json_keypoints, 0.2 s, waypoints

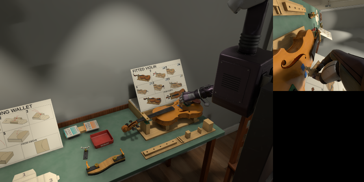R 471 -222 141, 71 -6 -70, 26 95 18, 0, tips 13 32 104, 14 43 105, 5 37 56, -8 35 50, -18 34 45. Base. Camera -255 787 903, 66 -57 -49, -65 -76 -1
{"arm": {"points": [385.5, -214.5, 225.4, 468.4, -231.1, 139.6, 473.5, -212.1, 143.3], "thumb": [12.8, 31.9, 104.4], "index": [14.0, 42.7, 105.1], "middle": [5.1, 36.5, 55.6], "ring": [-8.1, 34.7, 49.6], "little": [-18.0, 33.9, 44.9]}, "base": [0.0, 0.0, 0.000]}

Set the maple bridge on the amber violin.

{"arm": {"points": [386.5, -214.0, 225.5, 469.5, -230.8, 139.9, 474.7, -211.9, 143.6], "thumb": [12.8, 38.2, 101.9], "index": [14.9, 35.7, 102.4], "middle": [5.1, 36.5, 55.5], "ring": [-8.1, 34.8, 49.4], "little": [-17.8, 33.9, 44.8]}, "base": [0.0, 0.1, 0.000]}
